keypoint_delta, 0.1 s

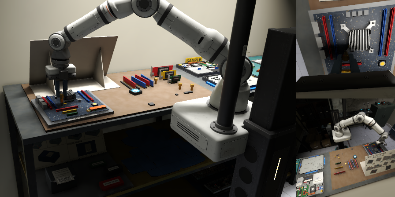R -336 493 1163, -3 100 -1, 84 3 54, 18. Base. Camera 1430, 2 39 92, 100 -6 0

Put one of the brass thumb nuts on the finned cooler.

R500501500500500516502500482 B500500500
